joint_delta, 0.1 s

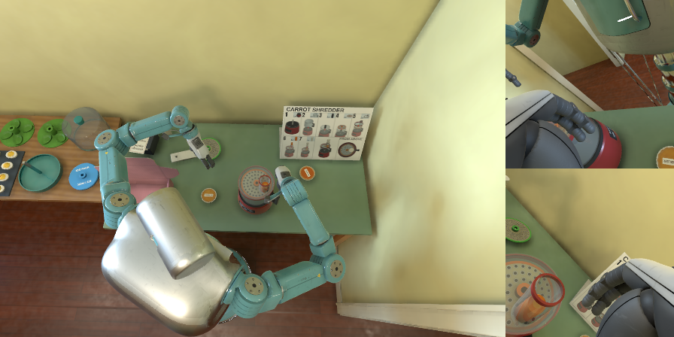R joints 58 39 -43 121 59 -89 26, 445 -128 344, 0 1 -100, 80 60 1, 49, tips 15 15 125, 21 79 125, 4 79 126. L joints 64 55 -58 106 109 -83 -60, 384 205 301, 0 -1 -100, 27 96 0, 66, tips 15 -6 125, 21 -87 126, 4 -87 125. Torso joints 439. Base. Camera 27 -257 1468, 34 21 -92, 52 -85 0

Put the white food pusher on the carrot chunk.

R452581536489546555413501t500499500i500500500m500500500 L479567495486501555502501t501500500i500500500m500500500 B500500500
